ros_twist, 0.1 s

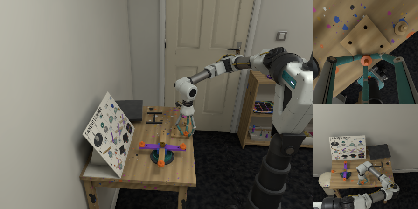R 418 -302 27, 0 0 -100, -96 -29 0, 31, tips 0 -20 200, 20 11 200, -20 11 200. Base. Camera 506 871 900, 7 -86 -50, -100 -7 0

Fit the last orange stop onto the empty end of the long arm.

twist: {linear: {x: 0.000, y: 0.000, z: 0.000}, angular: {x: 0.00, y: 0.00, z: 0.00}}
gripper: {position: 0.015}
thumb: {thumb_x: 0.000, thumb_y: 0.021, thumb_z: -0.018}
index: {index_x: -0.031, index_y: -0.016, index_z: -0.021}
middle: {middle_x: 0.034, middle_y: -0.024, middle_z: -0.022}
cmd_vel: {linear: {x: 0.000, y: 0.000}, angular: {z: 0.00}}
